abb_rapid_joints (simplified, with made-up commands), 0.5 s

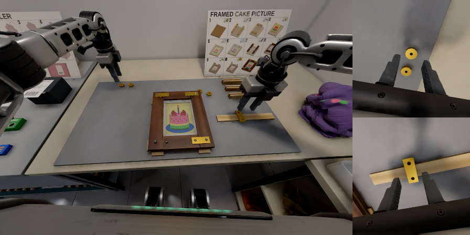R joints 103 57 -108 109 -86 80 -135, 424 -254 74, 1 1 -100, 9 -100 -1, 39. L joints 87 28 -86 40 -94 90 -73, 608 306 71, 0 0 -100, 100 10 0, 40. Torso joints 342. Base. Head 2 53. Camera 114 3 407, 60 2 -80, 4 -100 0
T_ROB_R: MoveAbsJ [102.5,57.0,-108.3,108.5,-85.9,80.0,-135.1], v10, fine, tool0;
T_ROB_R: g_MoveTo 39.1;
T_ROB_L: MoveAbsJ [87.0,28.2,-86.1,40.0,-93.5,89.5,-72.8], v10, fine, tool0;
T_ROB_L: g_MoveTo 40.1;
Set_torso [342.1];
Set_base [0.0,0.0,0.0];
Set_head [2.1,53.0];

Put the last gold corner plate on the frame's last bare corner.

T_ROB_R: MoveAbsJ [98.0,55.9,-109.9,107.8,-89.7,76.1,-134.2], v80, fine, tool0;
Set_head [2.0,52.9];
